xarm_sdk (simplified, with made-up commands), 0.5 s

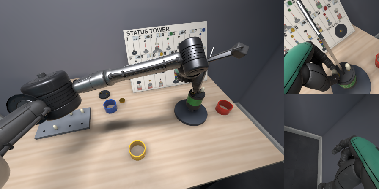R 536 -668 966, 0 0 -100, 100 1 0, 49, tips 15 3 124, 15 90 125, 6 44 74, -10 41 66, -22 39 59. L 553 -84 918, 5 -28 -96, -99 -15 -1, 1, tips 15 -35 124, 16 -57 126, 6 -45 65, -10 -41 58, -21 -41 52. Base. Head 12 35. Camera 162 18 1251, 68 17 -71, 20 -98 -4
right.set_servo_cartesian([536.1, -668.4, 965.8, -179.9, 0.1, 90.4])
right.set_gripper_position(432)
right.move_thumb(15.3, 3.2, 124.3)
right.move_index(14.9, 90.4, 125.2)
right.move_middle(6.0, 43.7, 74.3)
right.move_ring(-10.3, 40.7, 65.5)
right.move_little(-21.7, 39.5, 59.1)
left.set_servo_cartesian([553.4, -84.3, 917.8, -179.7, -16.7, -81.3])
left.set_gripper_position(9)
left.move_thumb(15.3, -34.8, 124.4)
left.move_index(15.8, -56.9, 126.1)
left.move_middle(6.5, -44.8, 64.6)
left.move_ring(-10.3, -41.4, 57.7)
left.move_little(-21.5, -41.0, 52.3)
base.move(0.0, 0.0, 0.0)
head.move(11.8, 35.4)

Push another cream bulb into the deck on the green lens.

right.set_servo_cartesian([536.1, -668.3, 965.8, -180.0, 0.1, 90.4])
right.set_gripper_position(430)
right.move_thumb(15.3, 3.3, 124.4)
right.move_index(15.3, 89.8, 125.1)
right.move_middle(6.0, 43.7, 74.4)
right.move_ring(-10.4, 40.9, 64.9)
right.move_little(-21.4, 39.5, 58.8)
left.set_servo_cartesian([553.9, -84.6, 908.6, -179.6, -16.7, -81.3])
left.set_gripper_position(0)
left.move_thumb(15.7, -42.7, 122.1)
left.move_index(17.0, -47.9, 123.0)
left.move_middle(6.5, -44.8, 64.5)
left.move_ring(-10.5, -41.6, 57.5)
left.move_little(-21.1, -41.0, 52.3)
base.move(0.0, -0.1, 0.0)
